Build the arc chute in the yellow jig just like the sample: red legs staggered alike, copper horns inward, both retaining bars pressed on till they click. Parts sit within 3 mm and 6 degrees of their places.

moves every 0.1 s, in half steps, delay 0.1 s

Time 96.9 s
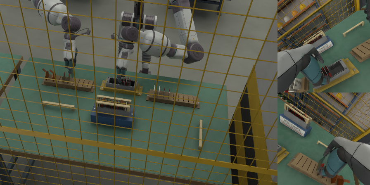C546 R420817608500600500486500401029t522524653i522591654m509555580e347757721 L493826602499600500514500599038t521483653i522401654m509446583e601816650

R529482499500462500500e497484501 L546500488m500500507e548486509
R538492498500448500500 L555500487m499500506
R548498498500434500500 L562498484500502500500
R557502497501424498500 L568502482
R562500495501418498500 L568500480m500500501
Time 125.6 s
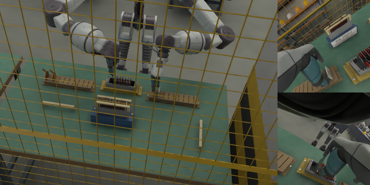C546 R480814606501600501519499598029t522524653i522591655m509556580e395756649 L542827587500600500515500599042t521485653i522399655m509446593e647794664

R500534500e504496495 L500538500
R498530499e503506499 L500534500
R500522500 L498526499
L500512500
hold
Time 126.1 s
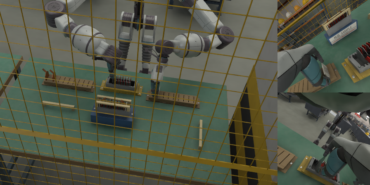C546 R480822606500600501517499599029t522524653i522591655m509556580e397755648 L542835587500600500515500599042t521485653i522399655m509446593e647796667

R500500500 L500500500
hold
hold
hold
R500502500 Lt500496500i500504500
R500506500 Lt500492500i500507500
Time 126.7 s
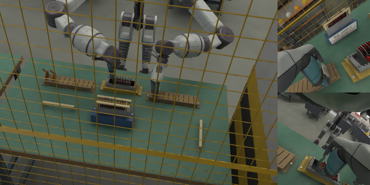C546 R480822606500600501517499599029t522524653i522591655m509556580e397755648 L542836587500600500515500599042t521485653i522399655m509446593e647797667

R500508500 Lt500489500i500510500
R500510500 Lt500489500i501510500
R500512500 Lt500498500i500504500m500500499
R500514500 Lt500496499i500506499m500501496
R502516501
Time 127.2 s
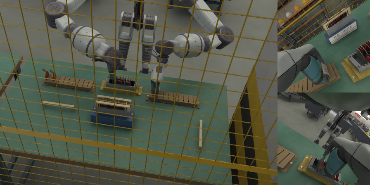C546 R480824606500600501517499599029t522524653i522591655m509556580e397757648 L542836587500600500515500599029t521476654i522408655m509446593e647797667

R502522501 Lt501493499i501507499m500500496
R500528500 Lm500500496
R498530499 Lm500500496
R500526500 Lm500500496
R499522502e503504499
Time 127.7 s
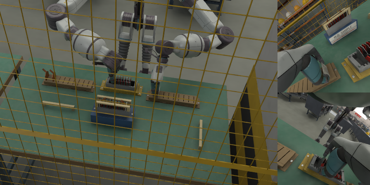C546 R480831606500600501517499599029t522524653i522591655m509556580e398760649 L542836587500600500515500599028t522476653i522409655m509446586e647797667

R499516502 Lm500500496
R500510500
hold
Lm500499498
hold
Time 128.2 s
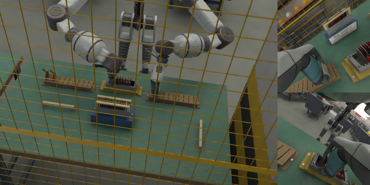C546 R480834606500600501517499599029t522524653i522591655m509556580e399761649 L542836587500600500515500599028t522476653i522409655m509446581e647797667

hold
Rt500505499i500495499 L500490500
R500500500t500502500i500498500 L500480500
R500488500t500499500i500501500 L500464500
R500474500 L500454500
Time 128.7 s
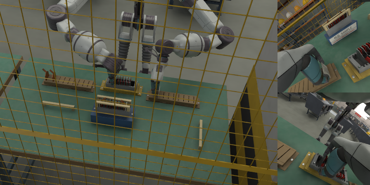C546 R480834606500600501517499599029t522524653i522591655m509556580e399761649 L542834587500600500515500599028t522476653i522409655m509445580e647796667

R498460499500502500500t500499500i500501500 L500444500
R496458500500506500500t500499500i500501500 L499442502
R482470501499516497500t500497500i500503500 L498444499e498478478
R469486503500530496500t500494500i500507500m500499505e452492533 L495452502
R451496504500546496500t500493500i500507500m500498509e430496551 L483462504
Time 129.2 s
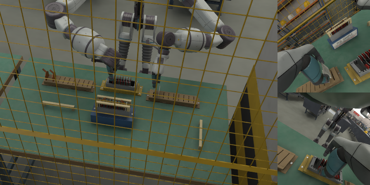C546 R479826606501600500523500597033t521522653i522594655m509556580e395758650 L542819587500600500515500599028t522476653i522409655m509445580e647792663

R436496504497560492500m500498509e413500573 L469472507
R423502508495574491500m500500507e396506598 L459490511
R413500508493584491500m500501505e388500619 L447494513
R405500511491592490500i500501500e386494639 L437500518
R399500511489598491500e390488656 L429502521
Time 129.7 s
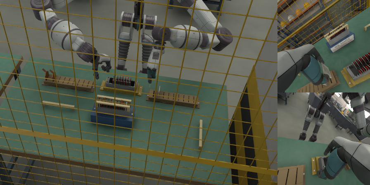C546 R462825607504600495573500568042t521515653i522600655m509554591e372758671 L533813589499600500515500599028t522476653i522409655m509445580e641793656

R394498511487604495500e401476665 L425498521
R395502514486606497500e419470664 L422500522
R409498511486596497500e441468640 L428498518
R423498508487582499500 L437500518
R431502507488574502500 L444504516
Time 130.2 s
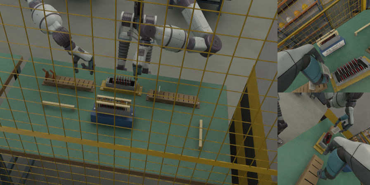C546 R435825610496599483598501482043t521515653i522601655m509555593e349751711 L513813595499600500515500599028t522476653i522409655m509445580e623799647

R435500506490570503500 L447500513
R438500505492566503500e485496563 L447500513
R438500505491566505500e492514553 L446500515
R433502505493570508500e496518542 L442500515
R430500502494574510500e497508523 L439500517
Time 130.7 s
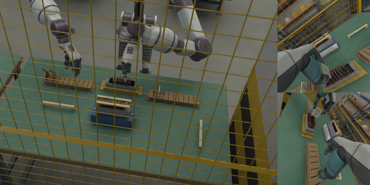C546 R417825611482597484567500426043t521515653i522601655m509555593e344750729 L498814599500600500515500599028t522476653i522409655m509445580e608803641

R429498499494576510500e500506506 L438500516498500499500
R431502500494574510500 L439504517
R435500500496568509500 L443498514
R446500500499556508500 L451500515
R460506499499542508500 L463502511e465500490
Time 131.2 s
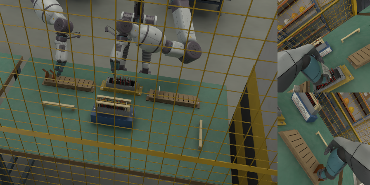C546 R398825612469595498507500400043t521515653i522601655m509555593e344752731 L482814603500600500514500599028t522476653i522409655m509445580e592805637

R477520499500526506500 L475508507
R487534499500514504500 L488518504
R496542500 L496528500
R500544500 L500532500
R500534500 L500530500
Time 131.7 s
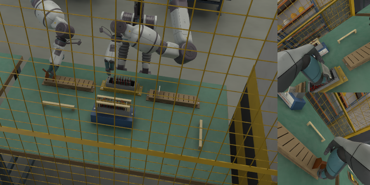C546 R391831613466594505484500401043t521515653i522601655m509555593e346757727 L476817605500600499514501599028t522476653i522409655m509445580e587806637

R500522500 L500520500
hold
R500502500
hold
hold
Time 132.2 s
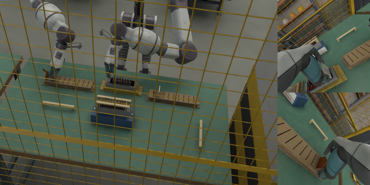C546 R391837613465594505484500401043t521515653i522601655m509555593e346759726 L476822605500600499514501599028t522476653i522409655m509445580e588808638

R499502502502502501500
R497502501
hold
hold
hold
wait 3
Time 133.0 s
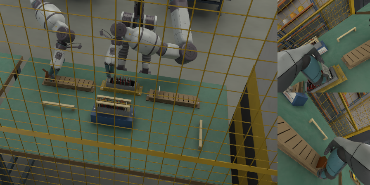C546 R391837613465594506484500401043t521515653i522601655m509555593e346759726 L476822605500600499514501599028t522476653i522409655m509445580e588808639

Rt500504500i500497500 L499504502
Rt500508500i500493500 L499506502
Rt500511500i500490500 L499508502
Rt500511500i501489500 L500508500
Rt500502500i500497500 L500512500
Rt500504499i500495499m500500496 L500514500
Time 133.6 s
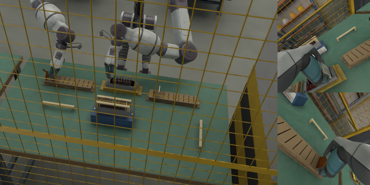C546 R391837613465594506484500401029t521524653i522592655m509555593e346759726 L476823605500600499514501599028t522476653i522409655m509445580e588809639

L500518500
Rt501507499i501493499m500500496 L500522500e507502503
Rm500500496 L500526500
Rm500500496 L500528500
Rm500500496 L500526500
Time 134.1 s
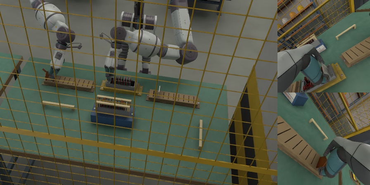C546 R391837613465594506484500401029t522524653i522591654m509555588e346759726 L476829605500600499514501599028t522476653i522409655m509445580e589810640

Rm500500496 L500522500
L500518500
Rm500500496 L500512500
hold
hold
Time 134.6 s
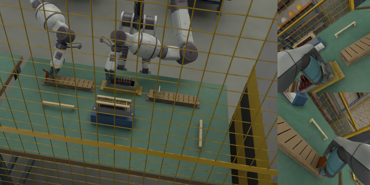C546 R391837613465594506484500401029t522524653i522591654m509555582e346759726 L476834605500600499514501599028t522476653i522409655m509445580e590813643

hold
hold
hold
L499502502
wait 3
Lt500497500i500503500
R503498499 L500498500t501500500i500501500
R503490499 L500488500t500501500i500499500
R500480500e499488497 L500474500t500501500
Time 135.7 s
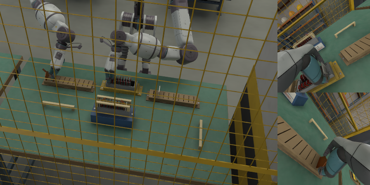C546 R391837613465594506484500401029t522524653i522591655m509555580e346759726 L476834605500600499515501599029t522477653i522408655m509445580e590813643

R500466500e497482501 L500460500t500501500i500499500
R500452500e497482503 L503458499t500501500i500499500
R499444502e495480507 L510470497t500505500i500495500m500500501
R501442503 L519488497t500508500i500492500m500501506
R503440499 L530494490t500506500m500501509
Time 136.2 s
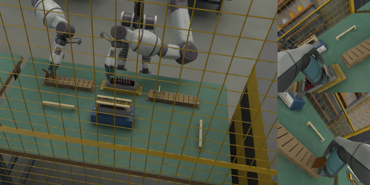C546 R391827613465594506484500401029t522524653i522591655m509555580e345755727 L477826605500600499515501599032t522479653i522406655m509445580e589810640

R507448499502496501500 L537498489m500501509
R518462499500482500500 L546502488m500500507e547490506
R530474499500468500500 L550500488m500499504e553486508
R542488502500454500500 L557500486
R556496501500442500500 L562500484m500499501
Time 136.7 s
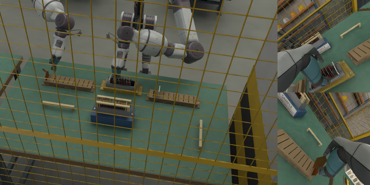C546 R395815612464593501496500400029t522524653i522591655m509555580e344751729 L487825602500600499515501599041t522485653i522399655m509446591e600808642

R569502500500428500500 L565500483502500501500m500500501
R575502500500418500500 L568500482
R574502499500418500500 L565500483e563480519
R570500498499422497500 L558500485
R568500497499426497500e504496480 L554500485
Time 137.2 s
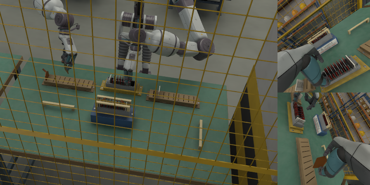C546 R413815611469593479559501419029t522524653i522591655m509555580e344749732 L504825598500600500515500599042t522485653i522399655m509446593e617805647

R564502498501428498500e503496471 L551502486
R562502495501428498500 L551500486
R564502496501428496500 L550502488
R567500495501426498500 L549500485
R569500493501422498500 L551500486
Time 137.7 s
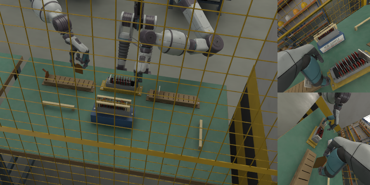C546 R431815610490593464596500474029t522524653i522591655m509555580e345750724 L518825594500600500515500599042t522485653i522399655m509446593e630800653

R577502492503416499500 L555498486
R586504489503406499500e549538378 L560500485e552470525
R591504489503400499500e564536362 L563502482
R591502487502402501500e579530357 L563500482
R587500488502408501500e588524363 L558500485
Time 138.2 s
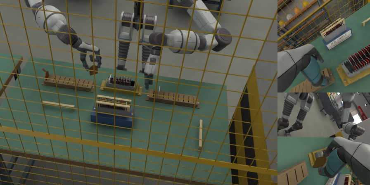C546 R453815608521592468585499552029t522524653i522591655m509555580e355759697 L534825590500600500515500599042t522485653i522399655m509446593e643794659

R577500490502418501500e589514376 L550498488
R566504492503428503500e584510394 L542502491
R555500492501440503500e576504412 L533500492
R543502494501456503500e560502436 L526504493
R527510496501472503500 L517514496
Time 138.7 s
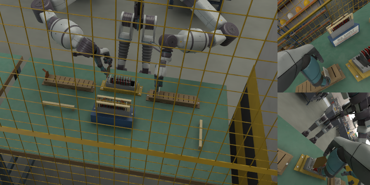C546 R473815607537592490529499596029t522524653i522591655m509555580e377763667 L546825587500600500515500599042t522485653i522399655m509446593e652788666

R516520498501484503500 L509526499
R504530500 L503536499
R500532500 L500538500
R500530500 L497534501
R500518500 L500520500500500500500
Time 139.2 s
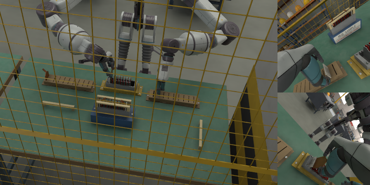C546 R477821606537593496515498599029t522524653i522591655m509555580e383766662 L549833586500600500515500599042t522485653i522399655m509446593e654789669

R499510502 L500510500
R500502500 L500502500
hold
hold
hold
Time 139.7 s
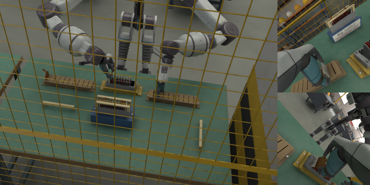C546 R477823606537593496516498599029t522524653i522591655m509555580e383767662 L549835586500600500515500599042t522485653i522399655m509446593e654790670

hold
hold
R501498503499498497500
R503500503500496496500
R502500501
hold
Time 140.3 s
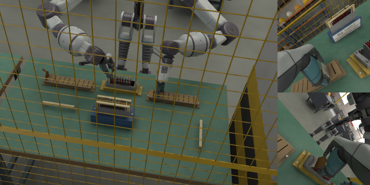C546 R478823607539592496514498599029t522524653i522591655m509555580e383768662 L549835586500600500515500599042t522485653i522399655m509446593e654790670

hold
hold
R498502499 Lt500498500i500501500
R498504499 Lt500495500i500505500
R498508499 Lt500491500i500508500
R500508500e500496500 Lt499489500i500511500
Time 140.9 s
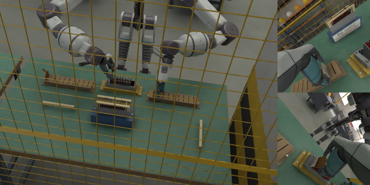C546 R477824606539592496514498599029t522524653i522591655m509555580e383768662 L549835586500600500515500599039t522483653i522400655m509446593e654790670

R500510500 Lt500499500i500502500
R500512500 Lt500497499i500505499m500500498
R501520503 Lt501495499i501506499m500501496
R501520503 Lt500493499i501507499
R499524502 Lm500500496
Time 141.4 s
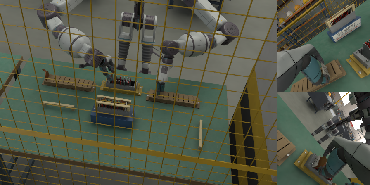C546 R478827606539592496514498599029t522524653i522591655m509555580e384769662 L549835586500600500515500599029t522477653i522408655m509446591e654790670

R499528502 Lm500500496
R500528500t499506499m500501500 Li500506499m500500496
R500524500 Lm500500496
R502516501
R502510501 Lm500500496
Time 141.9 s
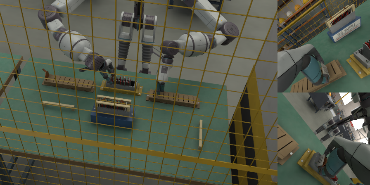C546 R477834606539592496514498599029t522524653i522591655m509555580e385772663 L549835586500600500515500599028t521476653i522409654m509446585e654790670

hold
hold
Lm500498498
hold
Rt499505500i500496500 L500498500
Rt500502500i500499500 L500490500
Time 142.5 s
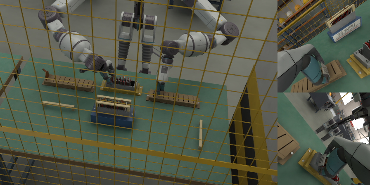C546 R478835607539592496514498599029t522524653i522591655m509556580e385773663 L549835586500600500515500599029t521476653i522409654m509444580e654790670

Rt500499500i500501500 L500480500
R500486500e497488497 L500466500
R500470500t500499500i500501500e495480496 L501452498
R500450500t500499500i500501500e493476495 L501440498
R499442502t500497500i500504500m500499504e493474497 L500436500
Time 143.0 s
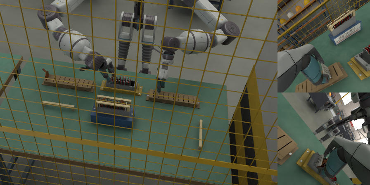C546 R478831607539592496514498599031t522522653i522593655m509556580e384771663 L549827586500600500515500599029t521476653i522409654m509444580e654788668

R495448502500504500500t500493500i500507500m500500507 L497436501
R487460501500512500500t500493500i500507500m500500507 L496438500
R471482503500526500500m499500507 L490450504
R457494506500538500500m499499506 L483460506
R441498508500552500500m500499505e431494576 L477474508
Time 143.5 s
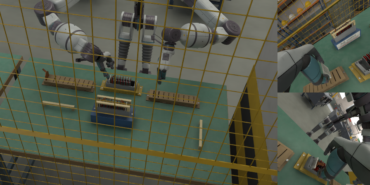C546 R473821607537592490528499596042t521515653i522600655m509555589e379766666 L548811587500600500515500599029t521476653i522409654m509444580e653784664

R431498511500564500500e421488595 L472490510
R419500513501576498500e415484615 L470498511
R413500512499584497500e414478629 L467498513
R404500513498592499500e420470640 L462498513e473510476
R400500514500596500500e430462642 L459500516501500498500e469510475
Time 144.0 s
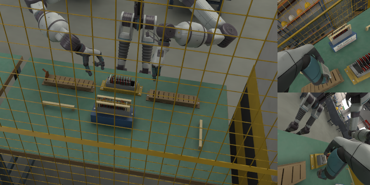C546 R453821609522593470581499558043t522514653i522600655m509554593e359762692 L540809589500600500515500599029t521476653i522409654m509444580e648786659

R403496511499594497500e444456633 L462498515
R408500510499590497500 L464502514
R415498507498584499500 L467500513
R424498506498576499500 L470502511
R431500505498570499500 L470502510
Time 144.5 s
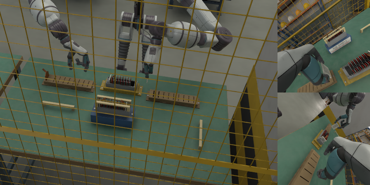C546 R427820611492593464598500479043t522514653i522600655m509554593e345752724 L530809593500600500515500599029t521476653i522409654m509444580e639789653

R431500505498568499500 L470500510
R429500504500568500500 L472500510
R429500504500570500500 L472500510
R424500502499574502500 L470500511
R418500501499580502500 L465500512
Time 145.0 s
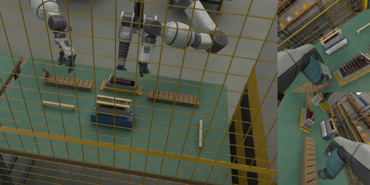C546 R407821613473594477565500424043t522514653i522600655m509554593e343748737 L522809596500600500515499599029t521476653i522409654m509444580e632792649

R414500500497580501500 L465500512
R418500499497576501500 L468500511e469504481
R429504499499568502500 L470500510e473502482
R442510500501556503500 L475502509e475506488
R455522499501542503500 L480512507e483510495
